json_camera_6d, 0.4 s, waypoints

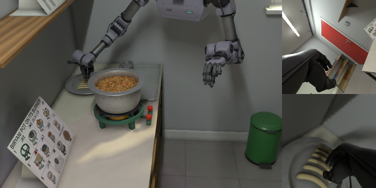R -378 -118 2275, 4 87 49, 18 -49 86, 21, tips 15 29 124, 22 65 125, 5 65 125, -11 40 66, -27 38 60. L 308 -49 1482, -13 98 -17, 56 22 80, 34, tips 15 -23 124, 23 -71 126, 5 -72 126, -11 -40 66, -27 -38 59. Base. Camera 1122, -4 -86 -51
{"right": {"position": [-0.378, -0.118, 2.275], "rotation": [-0.983, -0.052, 0.174, 0.177, -0.486, 0.856], "gripper": 0.021, "thumb": [0.015, 0.029, 0.124], "index": [0.022, 0.065, 0.125], "middle": [0.005, 0.065, 0.125], "ring": [-0.011, 0.040, 0.066], "little": [-0.027, 0.038, 0.060]}, "left": {"position": [0.308, -0.049, 1.482], "rotation": [-0.818, -0.012, 0.576, 0.560, 0.218, 0.799], "gripper": 0.034, "thumb": [0.015, -0.023, 0.124], "index": [0.023, -0.071, 0.126], "middle": [0.005, -0.072, 0.126], "ring": [-0.011, -0.040, 0.066], "little": [-0.027, -0.038, 0.059]}, "base": [0.000, 0.000, 0.000]}

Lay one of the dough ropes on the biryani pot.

{"right": {"position": [-0.378, -0.119, 2.275], "rotation": [-0.985, -0.052, 0.167, 0.172, -0.479, 0.861], "gripper": 0.022, "thumb": [0.015, 0.028, 0.124], "index": [0.022, 0.065, 0.126], "middle": [0.005, 0.065, 0.126], "ring": [-0.011, 0.040, 0.066], "little": [-0.027, 0.038, 0.059]}, "left": {"position": [0.307, -0.048, 1.482], "rotation": [-0.820, -0.012, 0.573, 0.557, 0.218, 0.802], "gripper": 0.034, "thumb": [0.015, -0.023, 0.124], "index": [0.023, -0.072, 0.125], "middle": [0.005, -0.071, 0.126], "ring": [-0.011, -0.040, 0.066], "little": [-0.027, -0.038, 0.059]}, "base": [-0.024, -0.011, 0.118]}
